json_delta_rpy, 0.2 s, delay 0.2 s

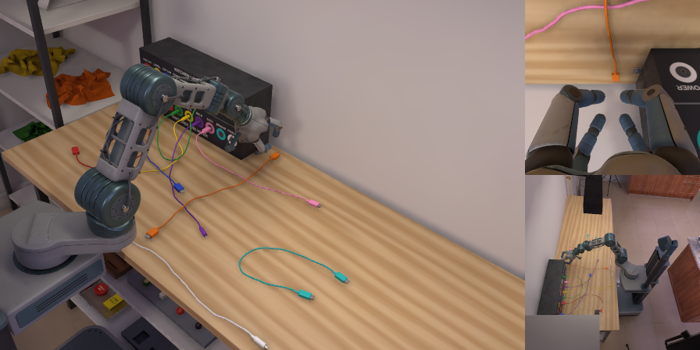R 757 -124 119, 67 -3 -74, 55 69 47, 42, tips 0 -31 157, 31 0 157, 0 31 157, -31 0 157. Base. Camera -324 -940 1026, 63 48 -62, 64 -77 5

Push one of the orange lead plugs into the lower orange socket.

{"arm": {"position": {"x": 15.4, "y": -0.3, "z": -12.3}}}
